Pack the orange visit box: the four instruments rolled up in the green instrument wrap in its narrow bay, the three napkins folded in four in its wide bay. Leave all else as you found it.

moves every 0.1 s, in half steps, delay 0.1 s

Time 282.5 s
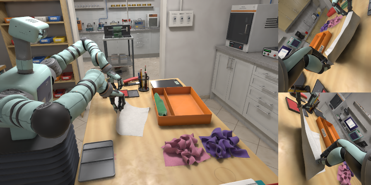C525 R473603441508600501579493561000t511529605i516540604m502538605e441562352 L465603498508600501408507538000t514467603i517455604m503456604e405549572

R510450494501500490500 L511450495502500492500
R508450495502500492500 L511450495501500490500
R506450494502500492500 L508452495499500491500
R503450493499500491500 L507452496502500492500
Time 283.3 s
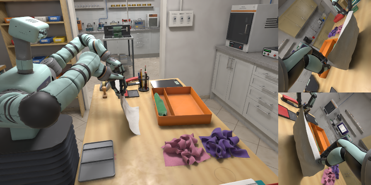C525 R477584439520598502577483561000t511529605i516540604m502538605e436553351 L469584496520598503409517538000t513467603i517455604m503456603e403541570

R483454492501500490500 L483454492501500490500
R479456492501500490500 L479456492502500492500
R475456490501500490500 L475456490502500492500
R470456491502500492500 L470456491501500490500
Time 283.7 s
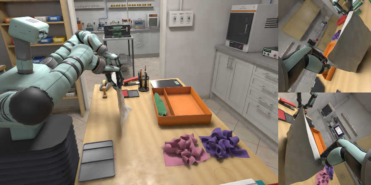C525 R475573437528596503576476561000t511529605i516540604m502538605e433549349 L466573495528596504411524538000t513467603i517455604m503456603e400538569

R467456490502500492500 L467456490501500490500
R466458491501500490500 L466458491502500492500
R469466492500500493500 L469466492502500492500
R477476493500500496500 L477476493501500494500
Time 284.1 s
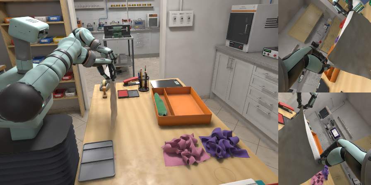C525 R468564435535594505574470560000t511529605i516540604m502538605e429546346 L460564493535594505413530538000t513467603i517455604m503456603e396534569

R488486496501500497500 L489486498
L494494499
L497498499
hold
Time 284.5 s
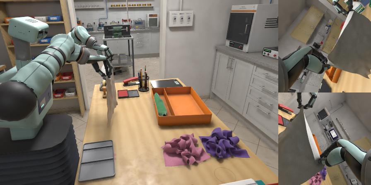C525 R465561434537593505573467560000t511529605i516540604m502538605e427544345 L457561492537593505413532538000t513467603i517455604m503456603e395532568

hold
hold
R496496500
hold
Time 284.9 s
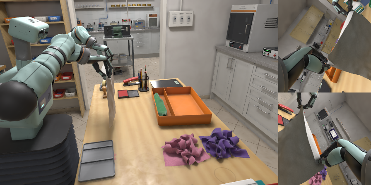C525 R465561434537593505573468560000t511529605i516540604m502538605e427544345 L457561492537593505413532538000t513467603i517455604m503456603e395532568

hold
R497498499
hold
hold
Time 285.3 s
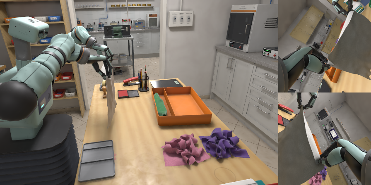C525 R465561434537593505573468560000t511529605i516540604m502538605e427544346 L457561492537593505413532538000t513467603i517455604m503456603e395532568

hold
hold
hold
hold
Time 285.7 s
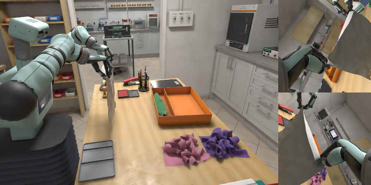C525 R465561434537593505573468560000t511529605i516540604m502538605e427544346 L457561492537593505413532538000t513467603i517455604m503456603e395532568

hold
hold
hold
hold
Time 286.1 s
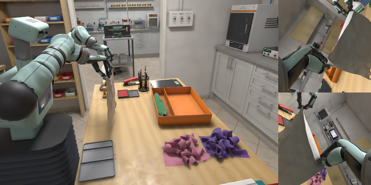C525 R465561434537593505573468560000t511529605i516540604m502538605e427544346 L457561492537593505413532538000t513467603i517455604m503456603e395532568

hold
hold
hold
hold
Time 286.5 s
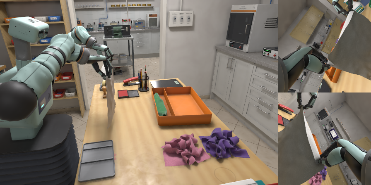C525 R465561434537593505573468560000t511529605i516540604m502538605e427544346 L457561492537593505413532538000t513467603i517455604m503456603e395532568

hold
hold
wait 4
R487500499 L488498500
R478506500 L478498502
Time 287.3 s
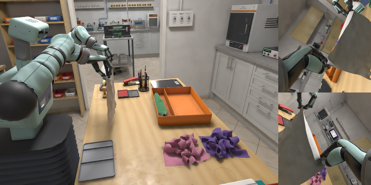C525 R465561434537593505573468560000t511529605i516540604m502538605e427544346 L457561492537593505413532538000t513467603i517455604m503456603e395532568

R471512499 L469498503
R466514498 L464500504
R468516499 L469500503
R474518500 L473502503i500506498
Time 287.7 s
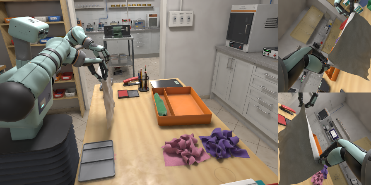C525 R460564434537593505573467560000t511529605i516539604m502538605e426544344 L452561492537593505414533538000t513466603i517455604m503456603e391532570

R480520499 L481504503
R486518500 L485506502
R491518501499498503500e513518501 L491506501t500493498
R497518499e522532505 L498508501499500503500m500501500
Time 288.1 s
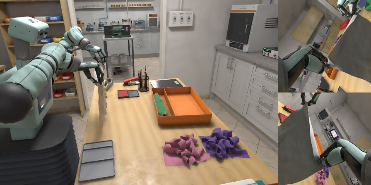C525 R455568434537593505573467560000t511529605i516540604m502538605e425545344 L447563493537593505414532538000t514466603i518454605m503456603e389532571

R506518498499500503500e518528503 L506512501
R512520500499500506500 L511516502500500504500
R515520502499500506500 L517518504499500506500
R519520504500500504500 L522520505i499508497
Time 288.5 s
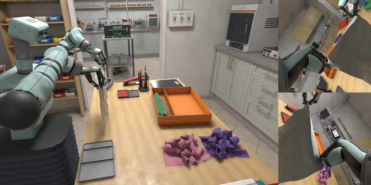C525 R457573434534594505573470561000t511529605i516540604m502538605e429550344 L449566493535594505413530538000t514465603i518454605m503457603e390533571

R524520504500500504500 L527522504499500503500
R525520503498500504500 L528524506500500504500
R525520503499500506500 L529522505499500506500m500501500
R527518502499500506500 L529520505499500506500
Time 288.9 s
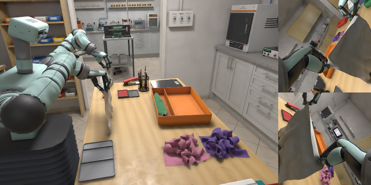C525 R462578435531595504574473561000t511529605i516540604m502538605e431553345 L454571494532595505412528538000t513466603i517454605m503457603e394536571

R530520502499500506500 L532520506500500507500
R534520505500500507500 L535520506500500507500t500493497
R538520504500500507500 L539520506500500507500e523510492
R541522505498502508500 L543520508498500508500e522510493
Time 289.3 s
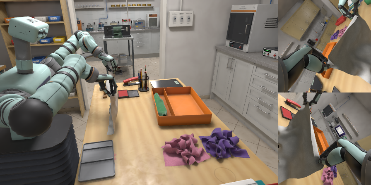C525 R468583436526597504576477561000t511529605i516540604m502538605e434556346 L462577495526596504410523538000t513466603i517454605m503458603e399539570

R544520505497500507500 L545520507497500507500
R545520507499500506500 L545522507499500506500
R544522505500500507500 L545520507500500507500
R545520504500500507500 L546520509500500507500
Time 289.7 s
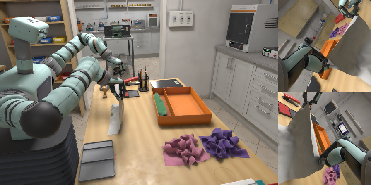C525 R478588438520598503577483561000t511529605i516540604m502538605e438560349 L472582496520598503409518538000t513466603i517454605m503458603e404541568

R545520504499500506500 L545522507499500506500
R542522506499500506500 L543522508499500506500
R541522505499500506500 L541520509500500507500
R541520505499500506500 L542520506500500507500
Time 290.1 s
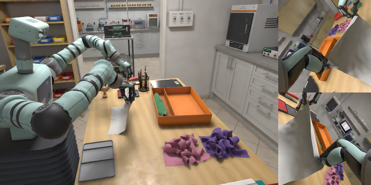C525 R487593439515599502578487561000t511529605i516540604m502538605e442563353 L480586497515599502408513538000t513466603i517454605m503458603e410545566

R544520505500500507500 L545522507499500506500
R546522506500500507500 L546522509499500506500
R546522506497500507500 L546524509499500506500
R544522505497500507500 L545522507499500506500
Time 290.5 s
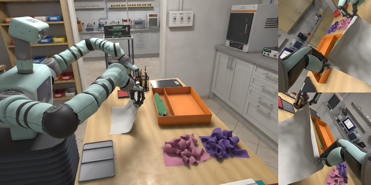C525 R497599440508600502578493562000t511529605i516540604m502538605e445566358 L491592499509600501408507538000t513466603i517454605m503458603e416548562

R538522504499502506500 L540522507500500507500
R533520503499502506500 L533520507500500507500
R524518501499500506500e508492521 L522518505499500506500
R514518500500500504500e505482516 L511518502499500506500
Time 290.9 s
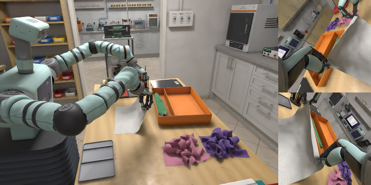C525 R506604442502600500579498561000t511529605i516540604m502538605e449569364 L500598500502600500408502538000t513466603i517454605m503458603e422553558

R502514499 L498516501
R492514498500500500500 L488516500
R483514496 L478512500
R478514495 L470512498
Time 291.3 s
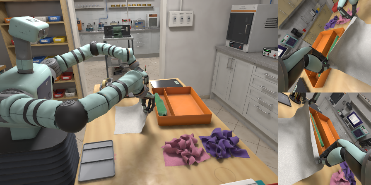C525 R508608442500600500579500561000t511529605i516540604m502538605e449567365 L501602500500600500408500538000t513466603i517454605m503458603e423555557

R478510495 L469510496
R481506496 L475504497
R488502496 L485500498e498496501
Le499494498
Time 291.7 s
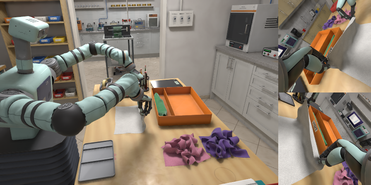C525 R503611441500600500579500561000t511529605i516540604m502538605e448568362 L496605499500600500408500538000t513466603i517454605m503458603e421555560

L498498501
hold
hold
hold
